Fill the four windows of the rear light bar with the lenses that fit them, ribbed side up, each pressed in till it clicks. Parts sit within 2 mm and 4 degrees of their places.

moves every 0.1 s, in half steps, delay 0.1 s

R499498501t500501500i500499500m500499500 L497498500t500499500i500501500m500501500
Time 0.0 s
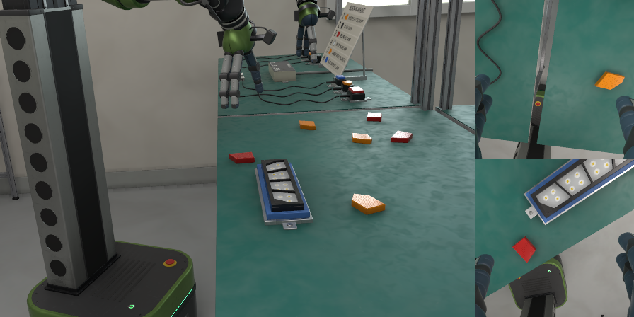C520 R503559520507600496456500410126t500425646i512574647m488574647e419496554 L553559646500600500511500401126t500575645i512426647m488426647e465495676

R494508523497502489500t500509500i500491500m500491500 L491508506496496487500t500491500i500509500m500509500
R488524559493506473500t500512500i500488500m500488500 L481524515490490467500t500488500i500512500m500512500
R478536603492510460500t500511500i500489500m500489500 L463538534485478450500t500489500i500511500m500511500
R472536637492514455500t500510499i500490499m500490499 L444544555479464439500t500489500i500511500m500511500
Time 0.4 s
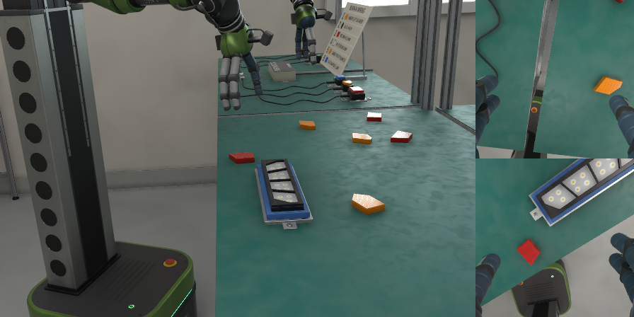C520 R502563527518598494454503411109t500436646i512562647m488562647e410501561 L551563647514599496515494401110t500564646i512437647m488437647e455500678

R469530657497516460500t500511500i500489500m500489500 L427546574478450449500t500489500i500511500m500511500
R470526664506516469500t500511500i500489500m500489500 L414548590480438469500t500489500i500511500m500511500
R473524664513516482500t500512500i500488500m500488500 L410550597482432490500t500489500i500511500m500511500
R476526661518516490500t500511500i500489500m500489500 L410554600483430503500t500489500i500511500m500511500
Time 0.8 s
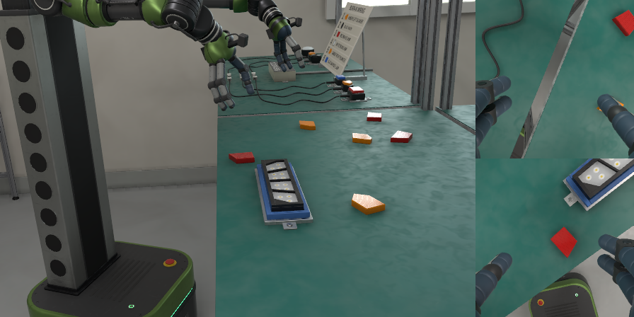C520 R498567550534593491448511415088t500447646i512552647m488552647e394506573 L541569659536593493537478410088t500553646i512448647m488448647e432506682

R477526662521516496500t500511500i500489500m500489500 L417558593483434506500t500489500i500511500m500511500
R477524662524514499500t500501500i500499500m500499500 L424560583486442503500t500494500i500505500m500505500
R473522664524514499500t500505500i500496500m500496500 L442550560489456500500t500497500i500503500m500503500
R472520665525514500500i500496500m500496500 L462536538496474499500t500497500i500503500m500503500
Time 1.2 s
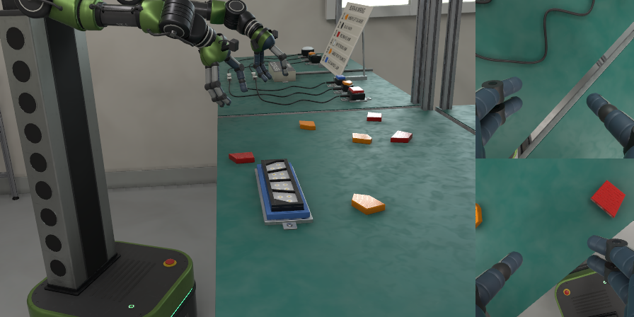C520 R495571580536593499440523423069t500456646i512543647m488543647e380507579 L527580675536593497569471433068t500543646i512458647m488458647e413506682

R472522665524514502500 L483520517499488499500i500502500m500502500
R476522664524514504500t500501500i500499500m500499500 L493510504t500494499i500505499m500505499
R476526664524514504500t500505499i500497499m500497499 Lt500499500i500501500m500501500
R477526665524514507500t500501500i500499500m500499500 Lt500495499i500504499m500504499
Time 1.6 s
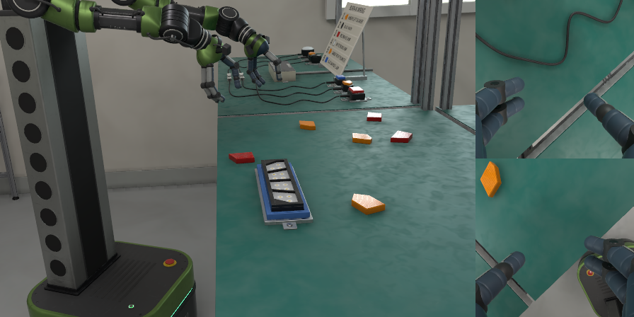C520 R490575607535593508433531432061t500460646i512539647m488539647e377506578 L525583677536593498572470437060t500538645i512462646m488462646e411506681

R476530655523512506500t500504500i500497500m500497500 Lt500499500i500501500m500501500
R479532641520510503500t500500501i500499500m500499500 Lt500499500
R482530607516508502500t500501500 Lt500501500
R488524568t500499500
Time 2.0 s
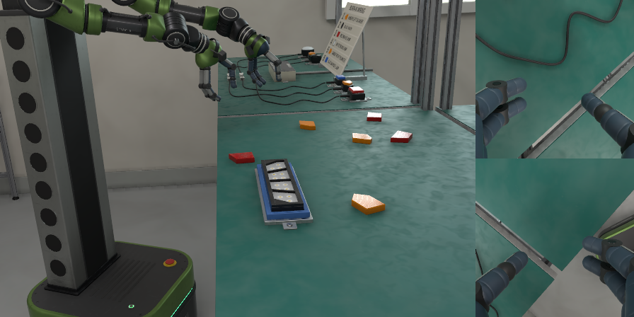C520 R487581630533593516428536440057t500462646i512537647m488537647e381507578 L525583677536593498572470437058t500537645i512463646m488463646e411506681

R493514532 Lt500501500
hold
R497500503501500499500
hold
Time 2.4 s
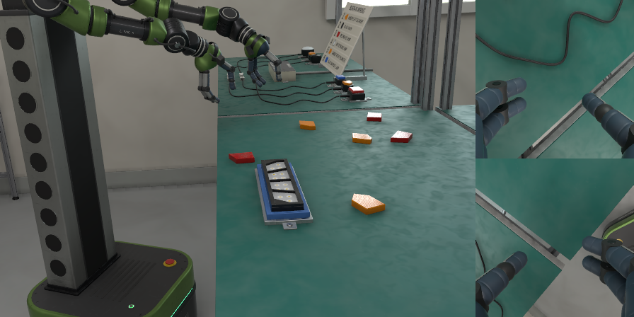C520 R487583635533593518428537442057t500462646i512537646m488537646e383507579 L525583677536593498572470437058t500538645i512463646m488463646e411506682

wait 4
L497498500
hold
hold
hold
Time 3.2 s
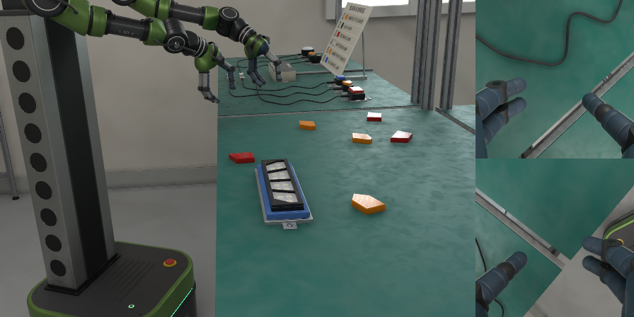C520 R487583635533593518428537442058t500462646i512537646m488537646e383507579 L525583677536593498572470437058t500538645i512463646m488463646e411506681

B501497501
B503489503
B507477505
B511465508
B514454511
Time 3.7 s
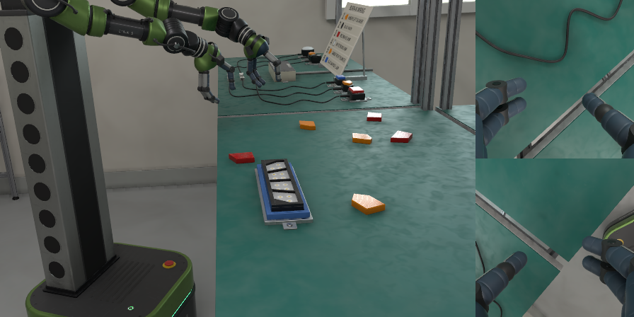C520 R486582631533593518428537441058t500462646i512537646m488537646e383507570 L524583673536593498573470438058t500538645i512463646m488463646e410506673

B516446513
B518440514
B520437515
B520435515
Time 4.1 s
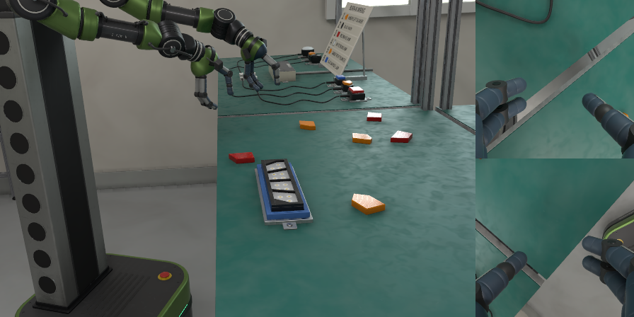C520 R485582612533592519430537439058t500462646i512537646m488537646e384507552 L521582656536593499575470440058t500538645i512463646m488463646e407506656

B520436515
B519438515
B517443514
L497498500 B514450511
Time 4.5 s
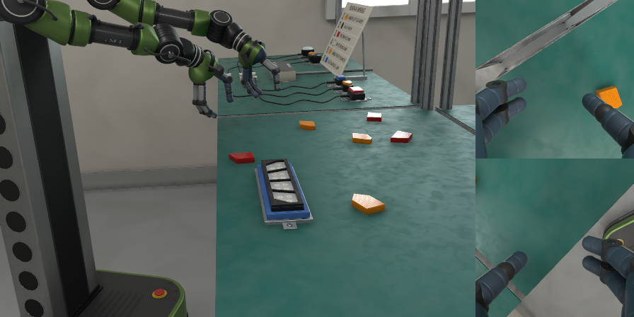C520 R486583587532592521433537435058t500462646i512537646m488537646e388507519 L519583632536593501578470444058t500538645i512463646m488463646e406506624

B512460509
B509470507
B506482505
hold
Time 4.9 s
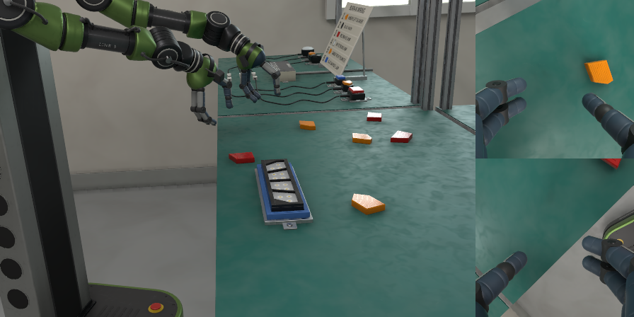C520 R486582573531592522435538434058t500462646i512537646m488537646e389507506 L518582619536593502579471446058t500538645i512463646m488463646e405506612

B505499502
B512498504
B522495508
B530493511
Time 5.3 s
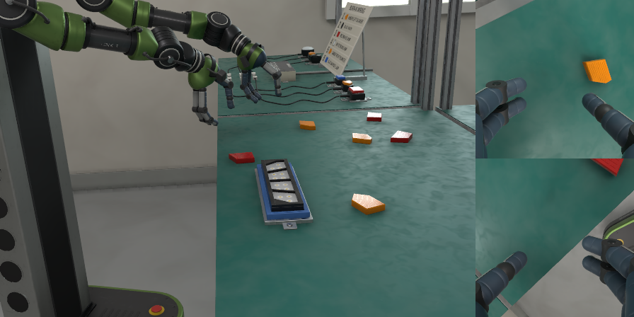C520 R487582573531592522436537433058t500462646i512537646m488537646e392507504 L519582620537593502579470447058t500538645i512463646m488463646e407506609

B538492514
B544490517
B550489519
B555488521
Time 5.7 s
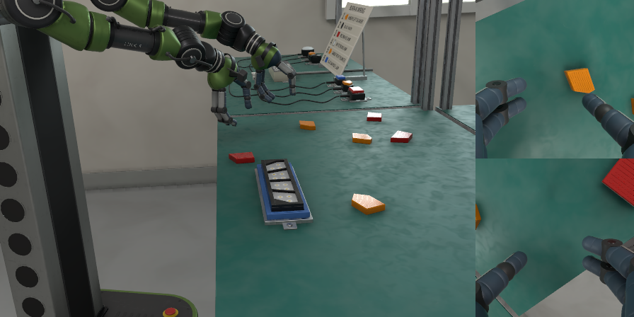C520 R503582569530592523439538430058t500462646i512537646m488537646e413507496 L533582617536593504582470450058t500538645i512463646m488463646e423506602

B559488522
B562488524
B564487524
B564487524
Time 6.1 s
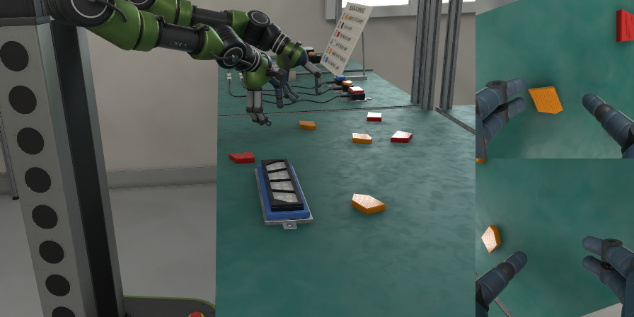C520 R525582567528592525443537427058t500462646i512537646m488537646e441507488 L552582617536593506585470456058t500538645i512463646m488463646e444506594

B564487524
B562487524
B560487523
B555488521
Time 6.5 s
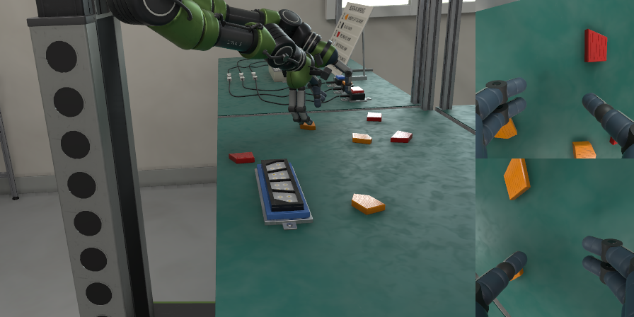C520 R550583566526593527448537423058t500462646i512537646m488537646e470507481 L573583618535593509588471462058t500538645i512463646m488463646e465506587

R494498500 B550490519
B544491517
B538492515
B531493512
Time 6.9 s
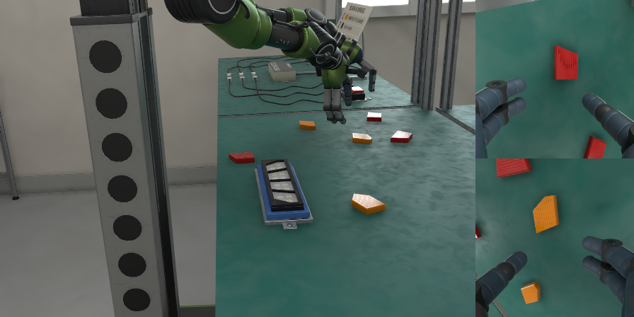C520 R568583566525593529453537420058t500462646i512537646m488537646e492507477 L588583619535593511589471466058t500538645i512463646m488463646e481506583

B523495508
B514497505
B506498502
hold
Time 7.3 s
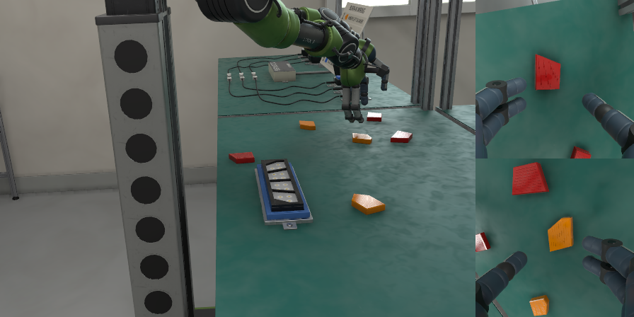C520 R575583567524593529454537419058t500462646i512537646m488537646e499507476 L595583620534593511590471468058t500538645i512463646m488463646e487506582

hold
hold
hold
hold
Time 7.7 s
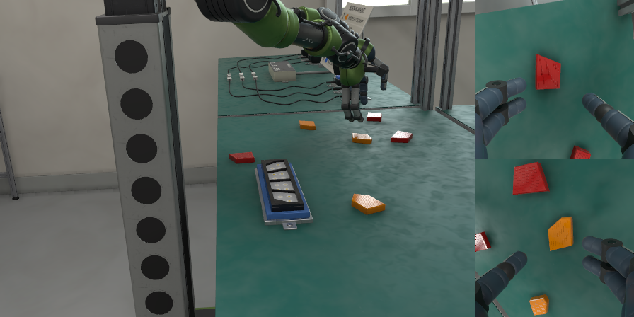C520 R575582567525592529455537419058t500462646i512537646m488537646e499507476 L594582620535593511590470468058t500538645i512463646m488463646e487506582

R508530511483500514500 L513530504493500521500
R514558523464500529500 L520558511487498541500
R521580533450500541500 L530580519483496559500
R524582536447500543500 L531584523483496562500
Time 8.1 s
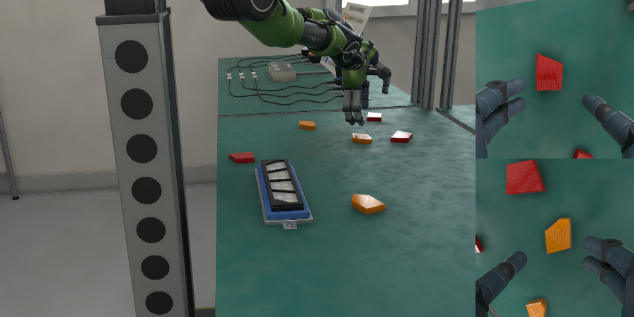C520 R576588569516597519452524416058t500462646i512537646m488537646e508506486 L596588621522597507593481470059t500538645i512463646m488463646e498507588

R518566524462500532500 L524570516487496547500
R508546511 L511548509
R499530499491500506500 L499528499
R492518494 L493514496
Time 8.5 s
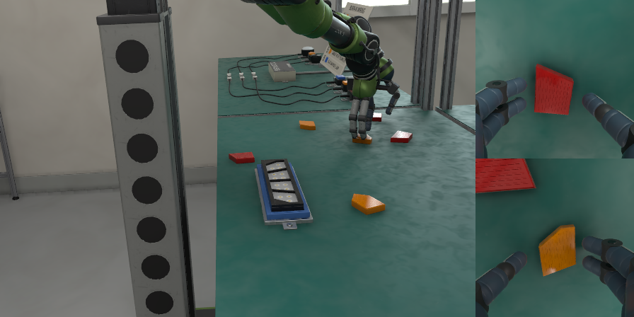C520 R579599572499600499450498413058t500462646i512537646m488537646e520501500 L600600624498600501596502472059t500538645i512463646m488463646e513505595

R493508496 L494506494
hold
hold
hold
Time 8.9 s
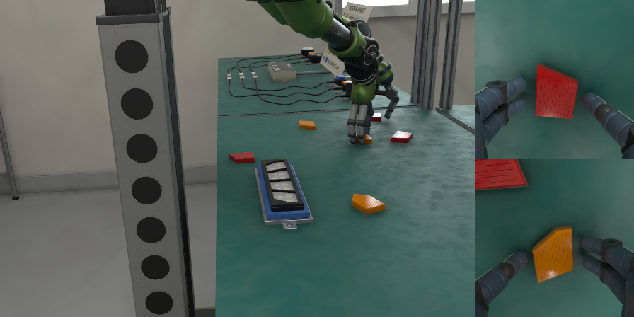C520 R578601572499600498450497413058t500462646i512537646m488537646e522500502 L599601623498600501596502472059t500538645i512463646m488463646e515504595

hold
hold
hold
R496498496
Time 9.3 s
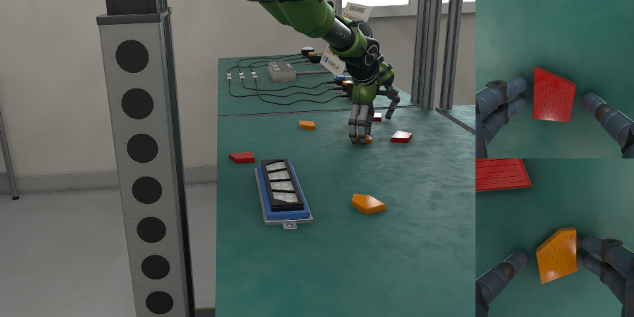C520 R579602572499600498450497413058t500462646i512537646m488537646e522500502 L600602623498600501596502472059t500538645i512463646m488463646e515504595

R496498496 L496498496
L497498497
L497498497
hold
